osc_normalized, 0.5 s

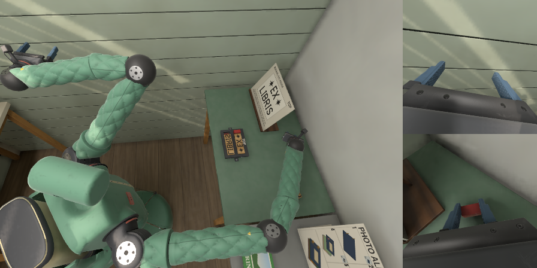R 1126 -328 896, 70 29 -65, 38 -92 0, 40. L 240 669 1345, 67 74 -7, 73 -67 -10, 110. Base. Camera 298 -349 1947, 32 33 -89, 76 -65 4

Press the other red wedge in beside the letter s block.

[-0.315, 0.199, 0.389, 0.005, 0.002, 0.136, 0.45, -0.005, 0.001, 0.001, 0.000, 0.000, 0.000, -1.00, 0.000, 0.000, 0.000]
